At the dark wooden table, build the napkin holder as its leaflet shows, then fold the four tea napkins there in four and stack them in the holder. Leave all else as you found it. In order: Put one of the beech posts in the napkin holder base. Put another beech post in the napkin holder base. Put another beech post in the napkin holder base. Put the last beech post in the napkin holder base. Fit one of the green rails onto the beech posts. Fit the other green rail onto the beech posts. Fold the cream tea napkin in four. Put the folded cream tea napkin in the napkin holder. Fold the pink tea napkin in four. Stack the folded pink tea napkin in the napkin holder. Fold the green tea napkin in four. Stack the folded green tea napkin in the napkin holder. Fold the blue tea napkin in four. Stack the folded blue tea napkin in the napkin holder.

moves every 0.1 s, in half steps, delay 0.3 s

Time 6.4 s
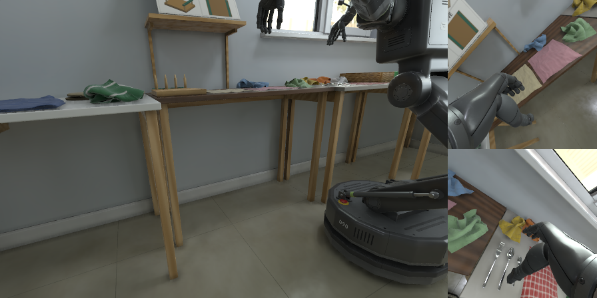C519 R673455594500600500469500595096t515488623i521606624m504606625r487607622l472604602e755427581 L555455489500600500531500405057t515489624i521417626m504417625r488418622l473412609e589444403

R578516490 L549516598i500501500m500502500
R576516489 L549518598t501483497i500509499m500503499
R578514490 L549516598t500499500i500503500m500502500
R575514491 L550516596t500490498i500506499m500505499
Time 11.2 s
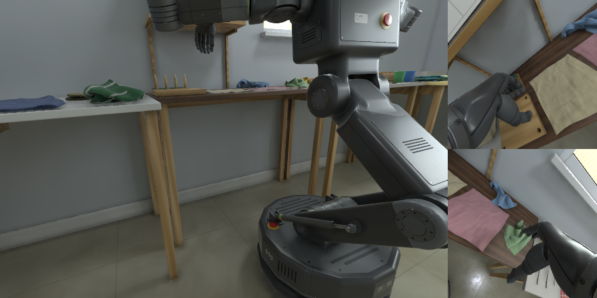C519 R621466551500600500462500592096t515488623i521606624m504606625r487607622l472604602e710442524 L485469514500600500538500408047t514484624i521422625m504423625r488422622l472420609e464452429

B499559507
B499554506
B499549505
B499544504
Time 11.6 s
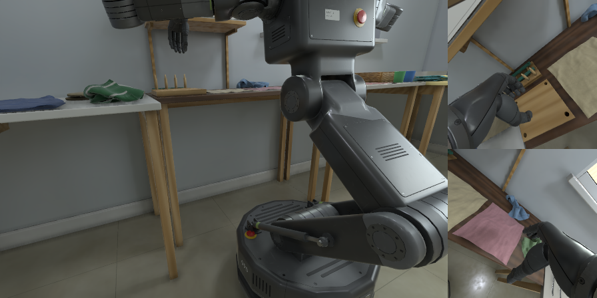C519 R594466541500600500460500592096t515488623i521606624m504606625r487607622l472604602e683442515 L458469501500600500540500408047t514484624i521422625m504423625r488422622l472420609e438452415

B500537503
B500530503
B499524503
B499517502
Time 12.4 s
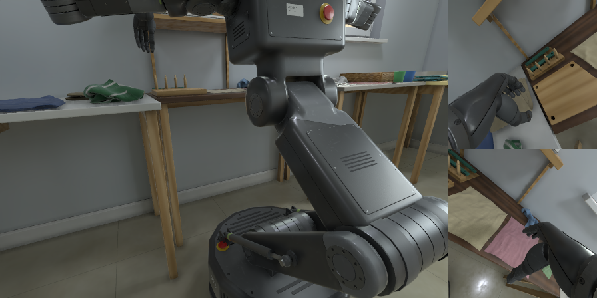C519 R566466529500600500458500591096t515488623i521606624m504606625r487607622l472604602e652442504 L431469486500600500542500409047t514484624i521422625m504423625r488422622l472420609e410452399

hold
hold
L497508510t501498500i500501500m500501500r500502500l500502500
L496520525m500499500r500505500l500505500
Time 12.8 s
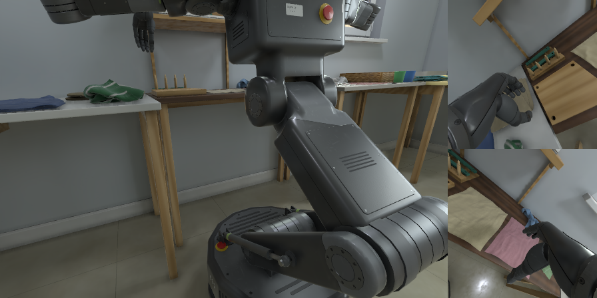C519 R566466529500600500458500591096t515488623i521606624m504606625r487607622l472604602e651442504 L431469487500600500542500409047t514484624i521422625m504423625r488422622l472420609e410452399

L493536546t501488499i500506500m500502500r500504500l500504500
L491544559500502500500t500498500i500502500r500502500
L487550566t500493499i500504500
L487550566t501480495i500512498m500507499
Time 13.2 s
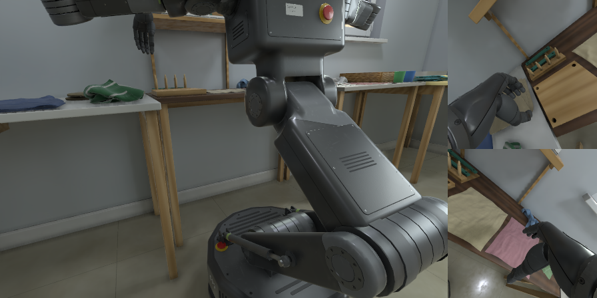C519 R565466529500600500458500591096t515488623i521606624m504606625r487607622l472604602e651442504 L430471489500600500542500409044t515482624i521423625m504423625r488425622l472423609e410453400

L485546569t499500500i500501500m500500501
L484540571t499509502m500501501
L479526575
L477518576t500506501
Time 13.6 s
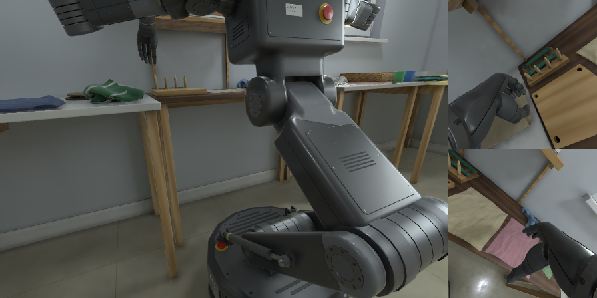C519 R565466529500600500458500591096t515488623i521606624m504606625r487607622l472604602e651442504 L428481502500600499541499409021t516466622i521433624m504428624r488426622l472424609e410457409

L475510580e517502564
L474506577e518498562
L478502565e519496553
L483502548
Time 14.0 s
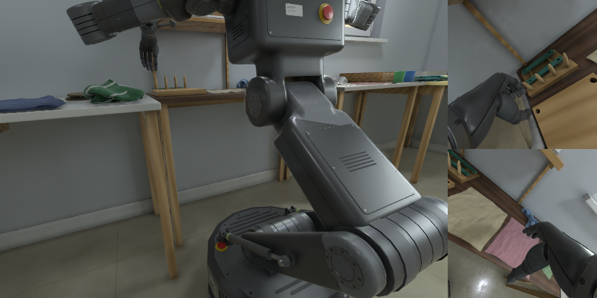C519 R565466529500600500458500591096t515488623i521606624m504606625r487607622l472604602e651442504 L424486517500600499541499409037t515479625i521427625m504427626r488426622l472424609e413461420

L490498526
hold
hold
hold
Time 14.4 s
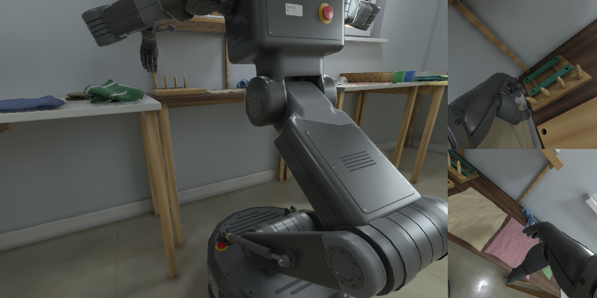C519 R565466529500600500458500591096t515488623i521606624m504606625r487607622l472604602e651442504 L419487529500600499541499409037t515479625i521427625m504427626r488426622l472424609e416460431

hold
L499506502
L499514506
L500528509500502500500
L500536509
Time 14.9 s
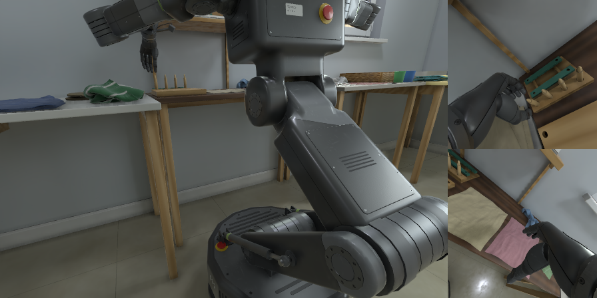C519 R565466529500600500458500591096t515488623i521606624m504606625r487607622l472604602e651442504 L419487529500600500541500409037t515479625i521427625m504427626r488426622l472424609e417460432

L500542504
L500540500
L501534498
L499526497502500501500
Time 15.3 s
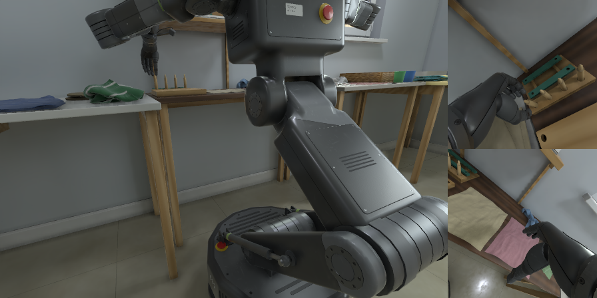C519 R565466529500600500458500591096t515488623i521606624m504606625r487607622l472604602e651442504 L419492531500600500540500409037t515479625i521427625m504427626r488426622l472424609e418462432

hold
hold
L501498498
hold
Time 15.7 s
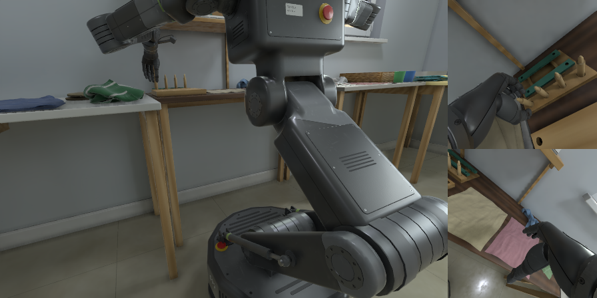C519 R565466529500600500458500591096t515488623i521606624m504606625r487607622l472604602e651442504 L419499531500600500540500409037t515479625i521427625m504427626r488426622l472424609e418466432

hold
Lt500494500i500504500m500506500r500505500l500506500
hold
Lt500494500i500505500m500506500r500505500l500505500
Lt500495500i500505500m500506500r500505500l500505500
Lt500495500i500505500m500506500r500505500l500505500
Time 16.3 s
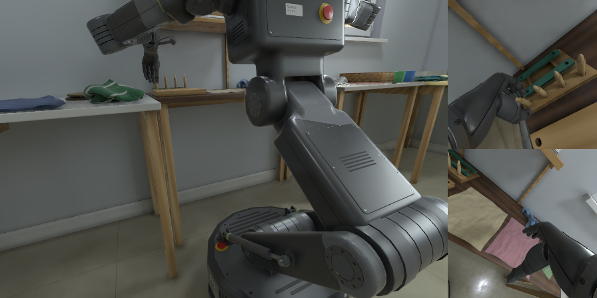C519 R565466529500600500458500591096t515488623i521606624m504606625r487607622l472604602e651442504 L419500531500600500540500409032t515476625i521429625m504430626r488429622l472428609e418466431

Lt500495500i500505500m500506500r500505500l500505500
Lt500495500i500505500m500506500r500505500l501505500
Lt500495500i500505500m500506500r500505500l501505500
Lt500495500i500505500m500506500r500505500l500505500
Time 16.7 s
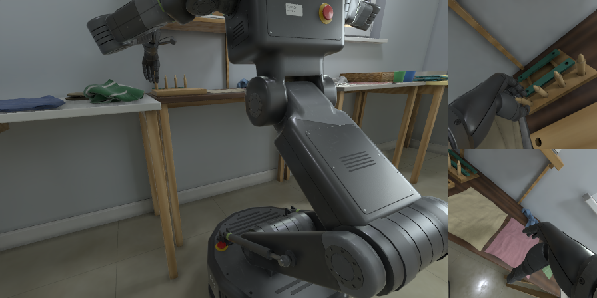C519 R565466529500600500458500591096t515488623i521606624m504606625r487607622l472604602e651442504 L419500531500600500540500409018t515470625i521436625m504438626r488435622l472434609e418466431

Lt500499500i500505500m500501499r500505500l500505500
Lt500500499i500505500r500505500l500505500
Li500505500r500506500l500505500
Lt501489497i500504499m500504499r500506500l500505500
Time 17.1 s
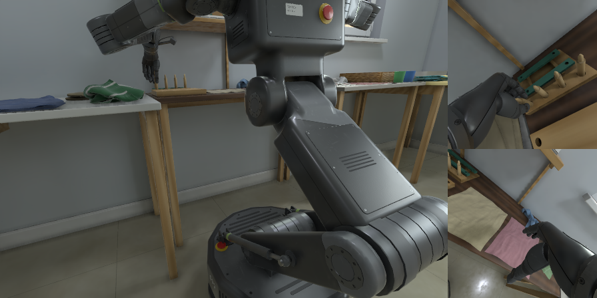C519 R565466529500600500458500591096t515488623i521606624m504606625r487607622l472604602e651442504 L419500531500600500540500409009t515466625i521442625m504443627r488441622l472440609e418466431

Lt503473490i499510495m500508497
Lt504466485i499514493m501510496
Lt503470486i499515492m501511494
Lt502474487i499515493m501514493
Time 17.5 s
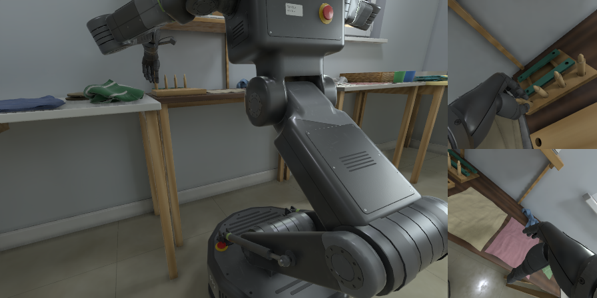C519 R565466529500600500458500591096t515488623i521606624m504606625r487607622l472604602e651442504 L419500531500600500540500409006t515465624i521445626m504443626r488448622l472447609e418466431

Lt502475488m501516492
Lt501479490i498509496m502518492
hold
hold
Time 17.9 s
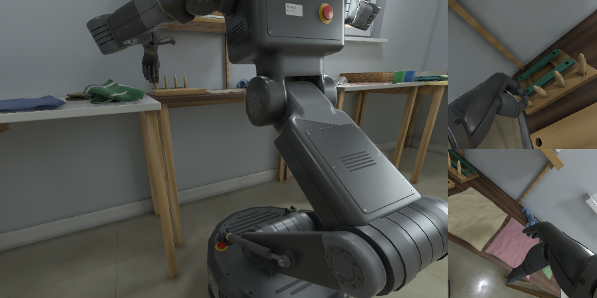C519 R565466529500600500458500591096t515488623i521606624m504606625r487607622l472604602e651442504 L419500531500600500540501409000t516457622i522451623m502440627r488450622l472448609e418466431

L502498496502500501500
L503496495507500504500
L505496491510500507500t502479490m503519491r500501500l500501500
L507490492512500511500
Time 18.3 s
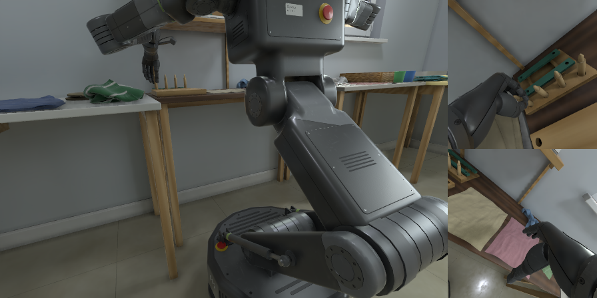C519 R565466529500600500458500591096t515488623i521606624m504606625r487607622l472604602e651442504 L419500531500600500540501409000t515458623i521450623m502440627r488450622l472448609e418466431

L507472492509500509500
L507454492506500506500
L509446480t503478490m499522489
L515454465t504476489i499508496e486478476
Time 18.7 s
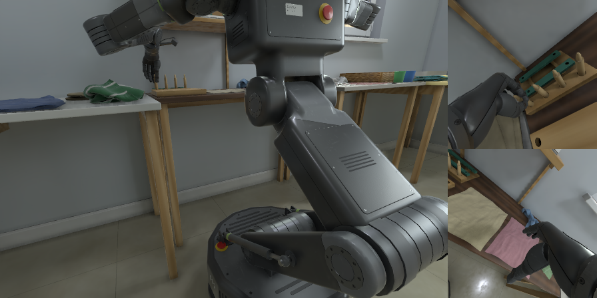C519 R565466529500600500458500591096t515488623i521606624m504606625r487607622l472604602e651442504 L419499530494600507540509409000t514458623i521452622m505438628r488450622l472448609e417467429

L518474446t506474487i499507496m497524487
L521488436i499505498m494525487
L522498430t509473487i498507496
L523498428t509471485i498509495
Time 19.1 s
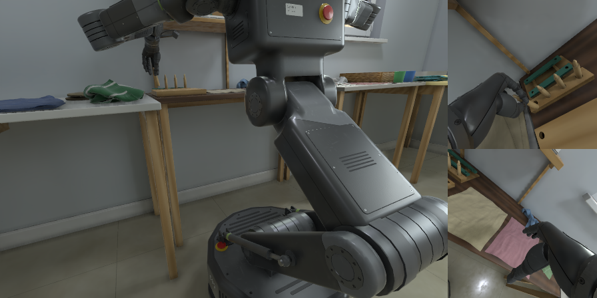C519 R566466529500600500458500591096t515488623i521606624m504606625r487607622l472604602e651442504 L421491526492599509540511409000t511459623i521456621m511437628r488451622l472449609e415464426

L525500429t509472486m503522488
L525496429t509475489i500508496m504521489r500501500
L525498429t505478490i496506497l500501500
L524498431t502485494i496503499m497521489
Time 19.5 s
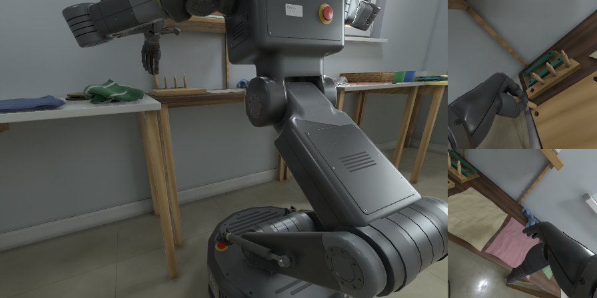C519 R565466529500600500458500591096t515488623i521606624m504606625r487607622l472604602e651442504 L426490513492599509540511409000t514458623i522454622m501440627r488451622l472449609e412463416

L524498431t509482493i499502499m494524487
L525498429t510478491i500505498m498523488
L525498429i500506497m505516492
L525498429t506476490
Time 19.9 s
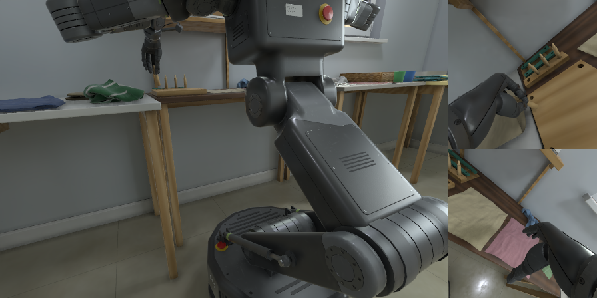C519 R565466529500600500458500591096t515488623i521606624m504606625r487607622l472604602e651442504 L430490501492599509540511409000t512460624i520454622m502440627r488451622l472449609e411462405

L524498431t506474488i499508496m503518490
L525500434
L519506449t505475489m504519490
L512512466
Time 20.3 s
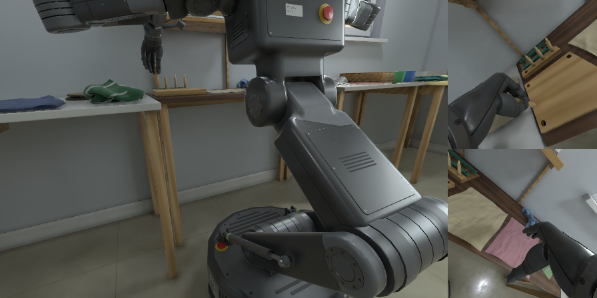C519 R565466529500600500458500591096t515488623i521606624m504606625r487607622l472604602e651442504 L435490487492599509540511409000t515460624i521453623m501442627r488452622l472450609e410459394

L506510485
L503504495m500522488
hold
Lt507473488i499508496m499523487
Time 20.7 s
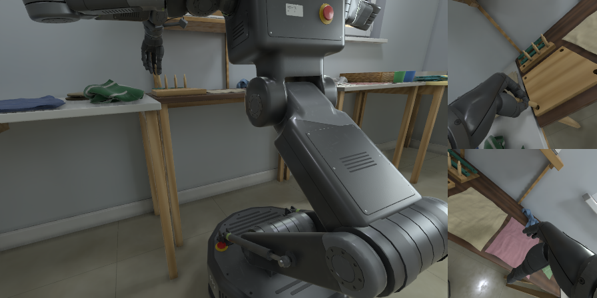C519 R565466529500600500458500591096t515488623i521606624m504606625r487607622l472604602e651442504 L438492478492599509540511409000t514461624i521454622m505440628r488452622l472450609e411456384

hold
Lt508471487i499508496
hold
Lt507474489i498507496m502521488
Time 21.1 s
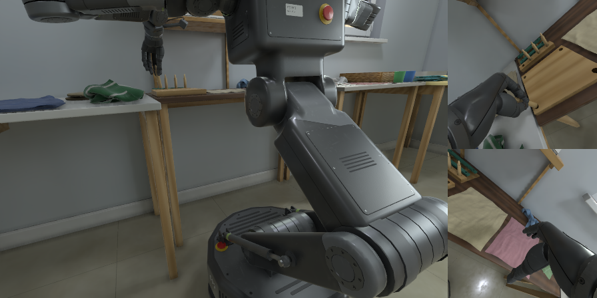C519 R565466529500600500458500591096t515488623i521606624m504606625r487607622l472604602e651442504 L438492478493599508540511409000t514461624i521455622m505440628r488452622l472450609e411455384

Lt506475489
L500500500
hold
L500500500
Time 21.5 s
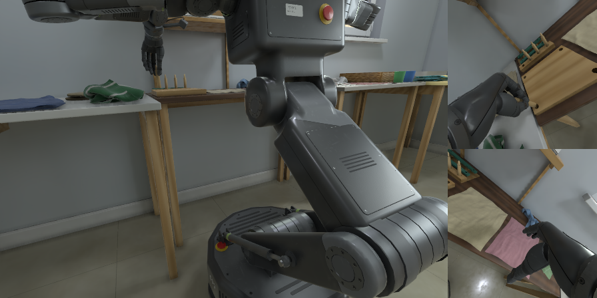C519 R565466529500600500458500591096t515488623i521606624m504606625r487607622l472604602e651442504 L438492478493599508540511409000t514461624i520454622m503441627r488452622l472450609e411455384

hold
hold
L502500501
L503502504496500503500
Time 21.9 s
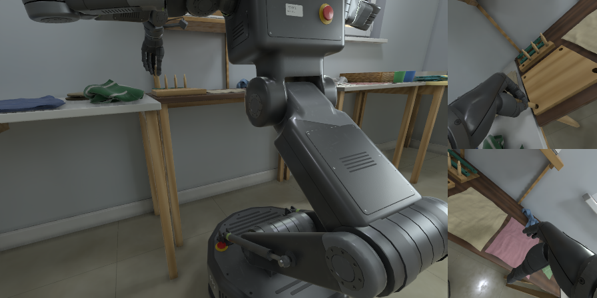C519 R565466529500600500458500591096t515488623i521606624m504606625r487607622l472604602e651442504 L438492478493599508540511409000t513461624i519454622m502441627r488452622l472450609e411456384

L504504505494500503500e496504523
L503504506491500504500t506469484m503517491
L503506506493500505500
L503506504494500503500t507470485m502519490
L504508502496500503500t507476489i502508497m499509497
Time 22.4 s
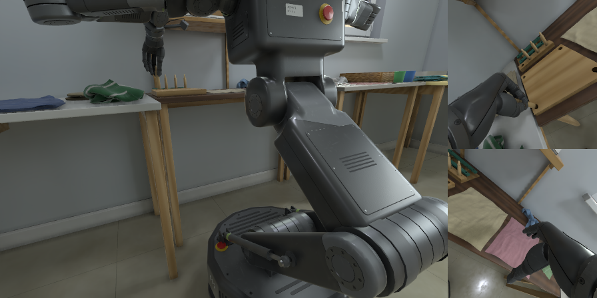C519 R565466529500600500458500591096t515488623i521606624m504606625r487607622l472604602e651442504 L439493479492599506540509409000t513461624i519454622m502441627r488452622l472450609e411456386

L502506501t507477490i502508497m498506498r501501498l500498500
L502508501t508474487i501510495m498508497r501502498
L501508498t508470483i499513493m500510495
Lt508468480i497515492m500512494r500502499
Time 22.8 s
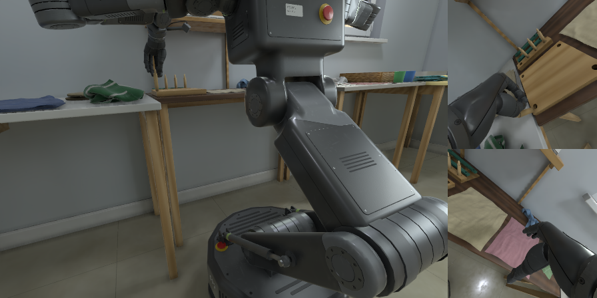C519 R565466529500600500458500591096t515488623i521606624m504606625r487607622l472604602e651442504 L439494480489599502540506408000t511457623i519452623m507448624r488451622l472450609e411458390

Lt509468479i498515492m500513493
L500498500t510469480
Lt509472483
L501498498t507480488i500509495m504510495r500499500
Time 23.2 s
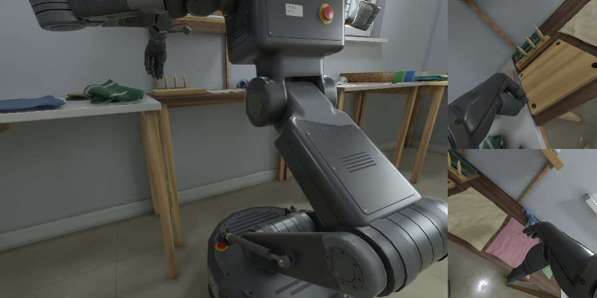C519 R565466529500600500458500591096t515488623i521606624m504606625r487607622l472604602e651442504 L439496480489599502540506408000t511451621i520454622m504446626r488453620l472448609e411458390

L501498498t505488493i501505498m504508497r500498501
Lt504495497i503501501m503506498r500497501
Lt504503500i504497503m501505498r499497501
Lt501508502i502494504m500503499r499497501
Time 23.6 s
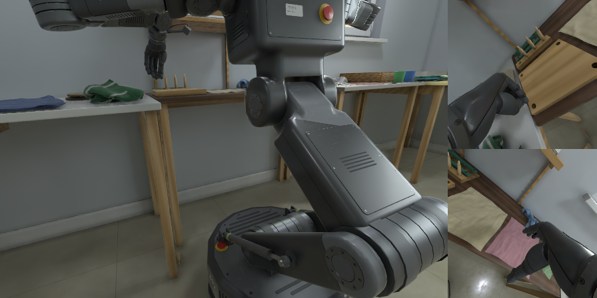C519 R565466529500600500458500591096t515488623i521606624m504606625r487607622l472604602e651442504 L439496480489599502540506408000t510449620i519454622m501446625r488454619l472448609e411458390

Lt500508502i501491503
Lt499517504i502481504m501508492r501503498l501500500
Lt499536505i501466503m502514475r503513483l506508493
Lt497540503i498454500m502510459r503516462l510517475
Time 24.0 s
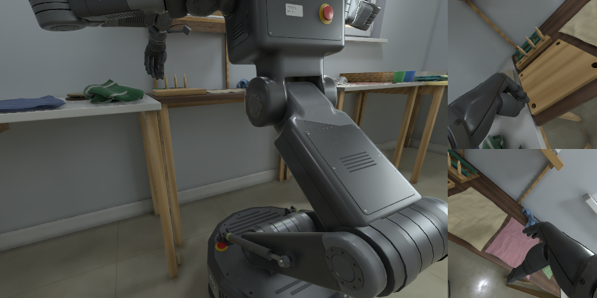C519 R565466529500600500458500591096t515488623i521606624m504606625r487607622l472604602e651442504 L439496480489599502540506408000t512452620i523453625m503447626r488451621l472448609e411458390

Lt501541498i495462497m501501463r502506454l506514459
Lt503526497i496478496r499495467l500502463
Li495487496m500498493r499494485l499496478
Lt502506498m500499496l499497493
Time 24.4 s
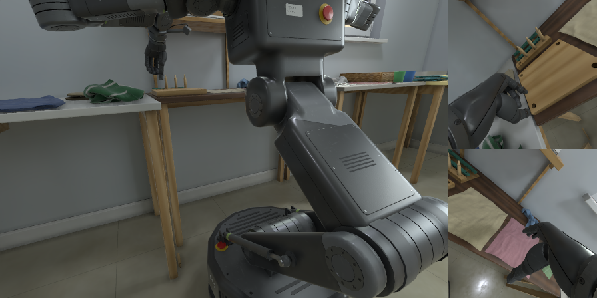C519 R565466529500600500458500591096t515488623i521606624m504606625r487607622l472604602e651442504 L439496480489599502540506408030t511485626i523421629m506461598r491464600l479458599e411458390

Lt501503499m500499496l500499497
Lt501495501i499502500r500499499l500500498
L499494511499500497500t500486502i499508502
L496488528t501481502i499511501
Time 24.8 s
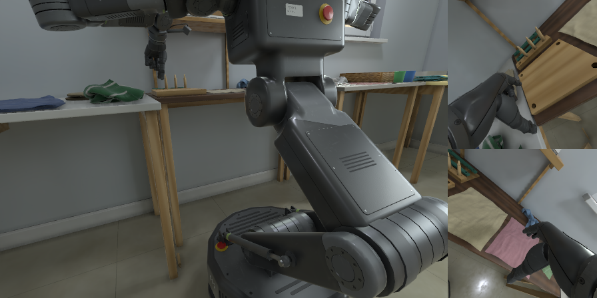C519 R565466529500600500458500591096t515488623i521606624m504606625r487607622l472604602e651442504 L439496480489599502540506408070t514511623i517396624m506457577r490460567l479461562e411458390

L494478553498500495500t501485501i499514501
L493472571498500492500t500488500i499511500
L491468584499498490500t500489500i500511500
L490468586499498490500t500490500i500510500
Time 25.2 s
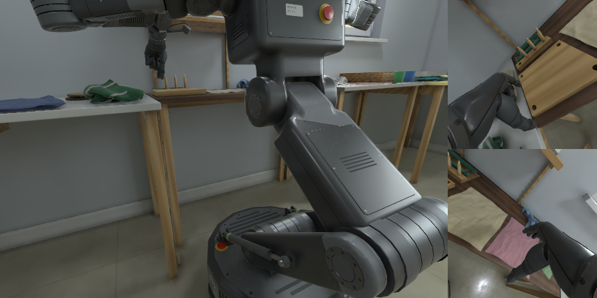C519 R565466529500600500458500591096t515488623i521606624m504606625r487607622l472604602e651442504 L439495482490600502540505408055t515499624i516403626m506457574r490460566l479461560e411459392

L487470586500498491500t500490500i500511500
L487474586500500491500t500492500i500511500
L484484587t500495499i500508499e514498574
L484490587t500502500i500502500
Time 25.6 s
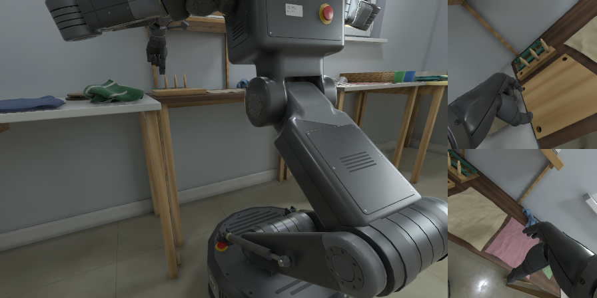C519 R565466529500600500458500591096t515488623i521606624m504606625r487607622l472604602e651442504 L437490496496600500541502409033t515485625i515418626m506457574r490460566l479461560e411461407

L482496588t500499500i500503500
L483498586t501486497i502516496m500500499r500500499l500500499
L480500587t500499500i500502500m500500501r500500501l501500500
L481500585t500502501i499497501m500500501r500500501l501500500
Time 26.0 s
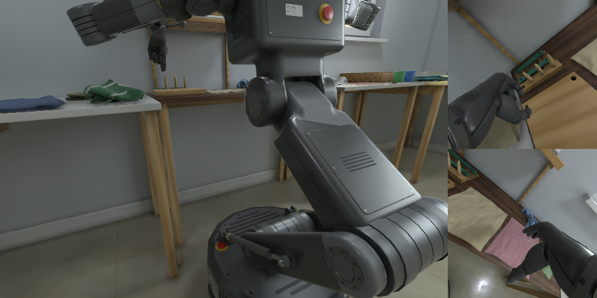C519 R565466529500600500458500591096t515488623i521606624m504606625r487607622l472604602e651442504 L434487513500600499541499409021t515478624i515428625m506457574r490460566l479461560e413462422

L484508567
L490518543
L496520516
hold
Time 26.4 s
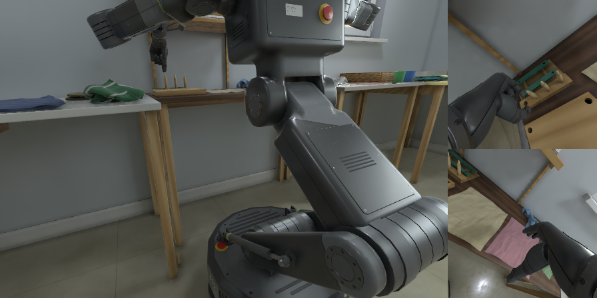C519 R565466529500600500458500591096t515488623i521606624m504606625r487607622l472604602e651442504 L431487530500600499541499409015t515475624i516432625m506457574r490460566l479461560e419462435

hold
hold
hold
hold
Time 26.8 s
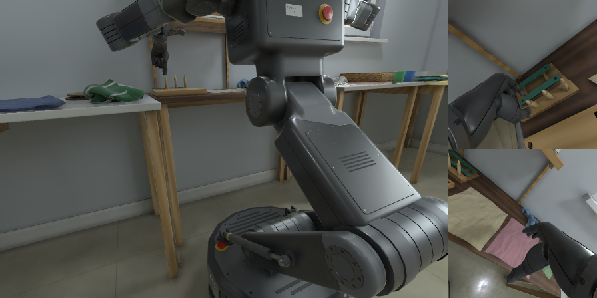C519 R566466529500600500458500591096t515488623i521606624m504606625r487607622l472604602e651442504 L429490536500600500541500409018t515476625i515430626m506457575r490460566l479461560e421463439

hold
hold
L500496496
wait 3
L500506500
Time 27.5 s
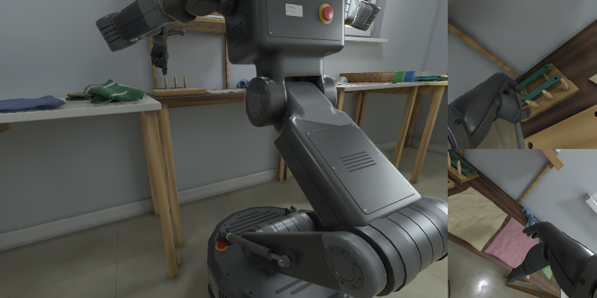C519 R566466529500600500458500591096t515488623i521606624m504606625r487607622l472604602e651442504 L429490536500600500541500409018t515476625i515430626m506457575r490460566l479461560e421463439

L500518500
L500532500
L500540500
L500538500
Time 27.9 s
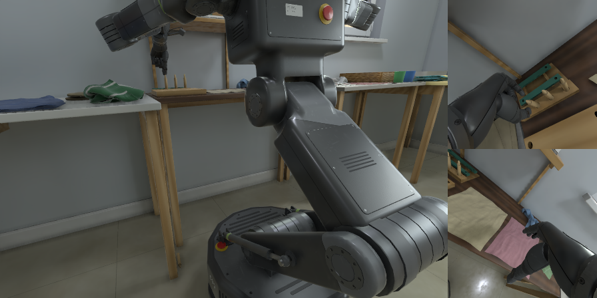C519 R566466529500600500458500591096t515488623i521606624m504606625r487607622l472604602e651442504 L429491536500600500541500409018t515476625i515430626m506457575r490460566l479461560e421463439

L500528500e499508497
L501514498
hold
hold
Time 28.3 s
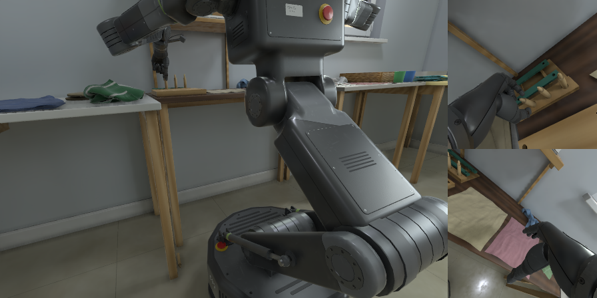C519 R565466529500600500458500591096t515488623i521606624m504606625r487607622l472604602e651442504 L429498536500600500541500409018t515476625i515430626m506457575r490460566l479461560e421466438

hold
Lt500495500i500504500
Lt500493500i500506500
Lt500493500i500507500
Lt500494500i500507500
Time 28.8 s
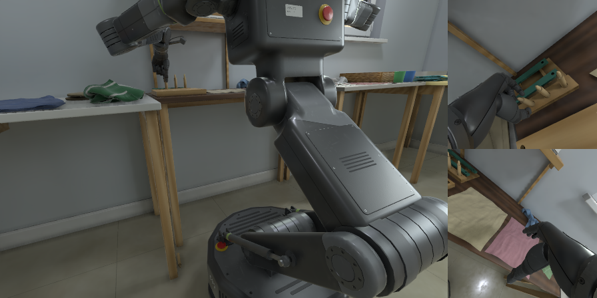C519 R566466529500600500458500591096t515488623i521606624m504606625r487607622l472604602e651443504 L429499536500600500541500409018t515476625i515430626m506457575r490460566l479461560e421466438

Lt500495500i501507500
Lt500495500i501507500
hold
Lt500495498i500506498m500500499r500500499
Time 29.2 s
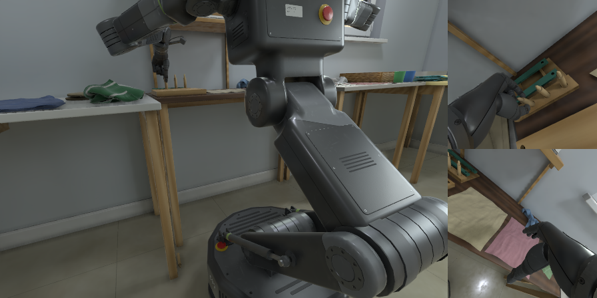C519 R565466529500600500458500591096t515488623i521606624m504606625r487607622l472604602e651443504 L429499536500600500541500409006t515468625i515439626m506457574r490460566l479461560e421466438

Lt501490496i501510496m500500497r500500497l500500498
Lt501487495i502512495
Lm500500497r500500497l500500497
Lm500500497r500500497
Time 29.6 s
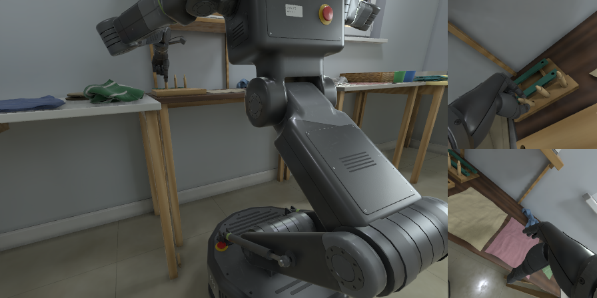C519 R566466529500600500458500591096t515488623i521606624m504606625r487607622l472604602e651443504 L429499536500600500541500409003t515467625i516442626m506457574r490460566l479461559e421466438

Lt501489497m500500497r500500497l501500498
Lm500500497r500500497l501499498
hold
Lt501488496m500500497r500500497l500500498
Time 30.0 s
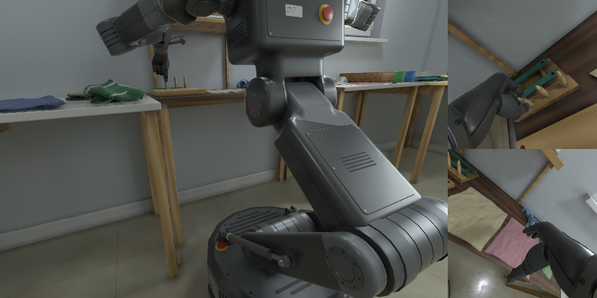C519 R565466529500600500458500591096t515488623i521606624m504606625r487607622l472604602e651443504 L429499536500600500541500409002t515466624i516442626m506456570r490460562l479461556e421466438

L499494497
L499484497m500500497r500499498l500500498
L501468498
L501454498m500500497r499499499
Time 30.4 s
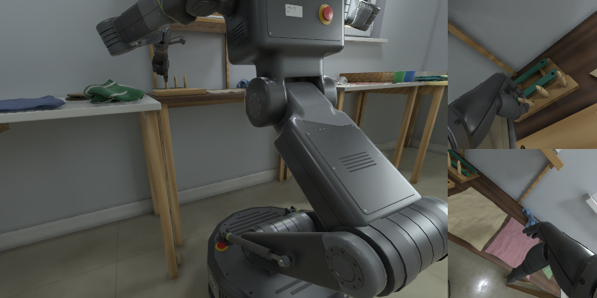C519 R565466529500600500458500591096t515488623i521606624m504606625r487607622l472604602e651443504 L429499536500600500541500409002t515466624i516442626m506456567r491460559l479460554e421466438

L499452490m500499498r499499499l500499499
L492462473
L487478457
L483490447t501489497r500499499l500499499
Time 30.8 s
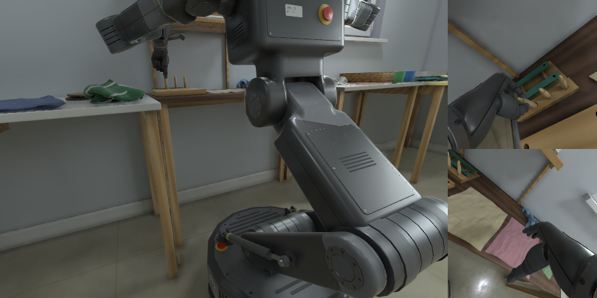C519 R565466529500600500458500591096t515488623i521606624m504606625r487607622l472604602e651443504 L429494536500600500541500409002t515466624i516442626m506456564r490459557l479460552e421465439

L483498443
L485500444
L486498447
L484496446
